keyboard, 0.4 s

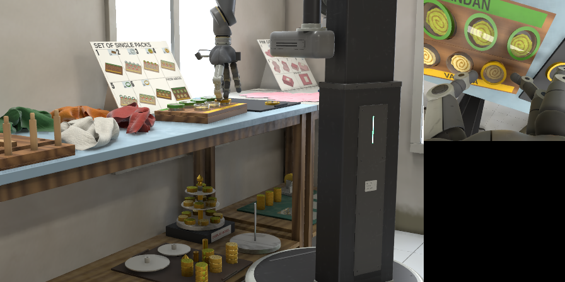R 38 202 2168, -1 100 -4, 27 4 96, 70, tips 0 -48 174, 30 124 157, 0 45 176, -30 124 157. Base. Camera 277, 0 17 99, 100 1 0

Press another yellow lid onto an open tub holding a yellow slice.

> d14 r36 w17 e4 x1 index 0 1 -1
